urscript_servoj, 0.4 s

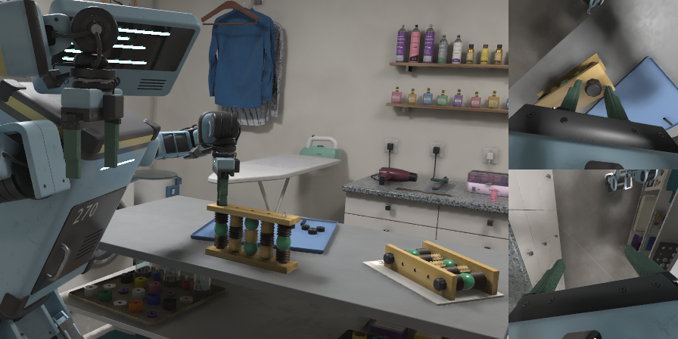R joints 40 122 19 118 134 -100 34, 308 -379 1193, 0 0 -100, 0 100 0, 110. L joints 98 78 -53 139 102 -105 86, 324 327 1003, 0 0 -100, -41 91 0, 42. Torso joints 406. Base. Camera 754 -1200 1338, -22 96 -15, 97 22 4
servoj([0.6979, 2.1360, 0.3242, 2.0607, 2.3434, -1.7509, 0.5907]) # right
rq_move(0) # right
servoj([1.7085, 1.3645, -0.9243, 2.4317, 1.7746, -1.8280, 1.4963]) # left
rq_move(159) # left
set_torso([0.406])
set_base([0.000, 0.000, 0.0000])

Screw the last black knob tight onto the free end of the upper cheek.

servoj([1.7442, 1.3471, -0.8992, 2.3922, 1.8212, -1.8807, 1.4786]) # left
